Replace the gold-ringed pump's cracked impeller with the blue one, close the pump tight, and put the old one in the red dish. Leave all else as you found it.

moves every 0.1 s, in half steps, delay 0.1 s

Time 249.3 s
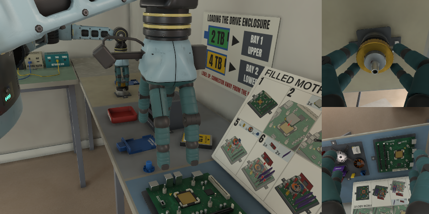C522 R503543335500600500476500597111t519434631i519566631m481566631r481434631e444511292 L457590555500600500517500401052t518534631i519466631m481466631r481534631e385530530

L498498500500624500500
L498498500500588500500
L498498500500546500500
hold
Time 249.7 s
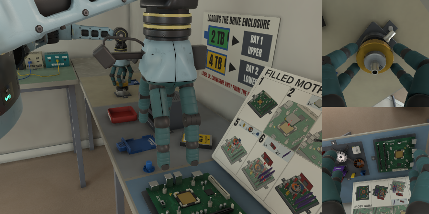C522 R504543335500600500476500597111t519434631i519566631m481566631r481434631e444511292 L457590555500600500449500414052t518534631i519466631m481466631r481534631e385529530

hold
hold
hold
L498500498500490500500t500495500i500505500m500505500r500495500
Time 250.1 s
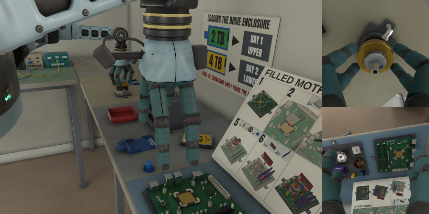C522 R504543335500600500476500597111t519434631i519566631m481566631r481434631e444511292 L457590555500600500443500418052t518534631i519466631m481466631r481534631e385529530

L498500498500474500500
L498500498500440500500t500495500i500505500r500495500
L498498498500404500500t500495500i500499500m500499500r500495500
L498498498500382500500t500494498i500509498m500510498r500491498
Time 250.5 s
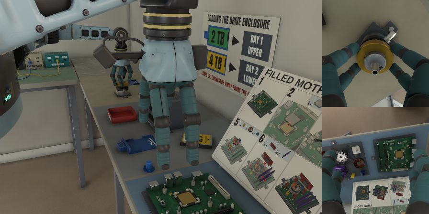C522 R504543335500600500476500597111t519434631i519566631m481566631r481434631e444511292 L457590555500600500462500407045t519530631i519469631m481468631r481531631e385530530

L498498498500372500500t500483495i500527492m500528492r500474492
L498498500500370500500t500474490i500543481m500543481r500460482
L498498500500368500500t500472489i500545478m500545478r500458479e502492498
L498498498502368500500i500543479m500543479
